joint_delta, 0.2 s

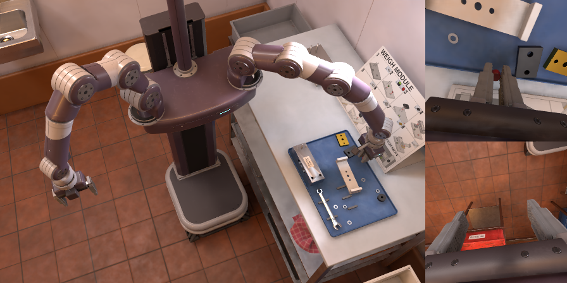R joints 60 16 32 100 0 32 -60, 240 -498 243, 0 0 -100, 0 100 0, 94. L joints 47 76 12 53 0 40 41, 413 561 47, -1 0 -100, -100 5 1, 15. Torso joints 884. Base. Camera 909 -224 1496, -48 15 -87, 37 93 -4

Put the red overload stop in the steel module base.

R500499500501500500499500 L545413546590500454456495 B500500500
